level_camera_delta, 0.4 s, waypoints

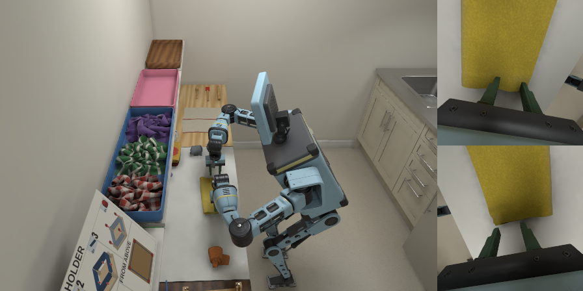R 1 1308 1389, 1 100 0, -100 1 -10, 43. L 32 1329 1134, 0 100 1, 99 0 12, 43. Base. Camera 1348, 1 62 78, 100 -2 0

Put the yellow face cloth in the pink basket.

R498506479 L500503500500500500501 B500500500
